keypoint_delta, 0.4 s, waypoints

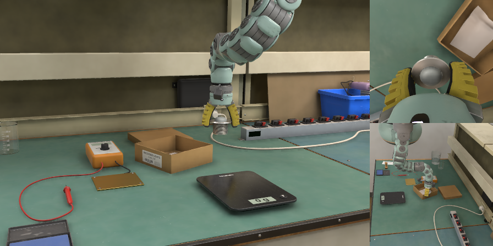R 113 262 1230, 0 100 -1, -100 0 3, 63. Camera 373, 0 21 98, 100 -1 0

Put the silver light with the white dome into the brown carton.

R360508470489500500510500499
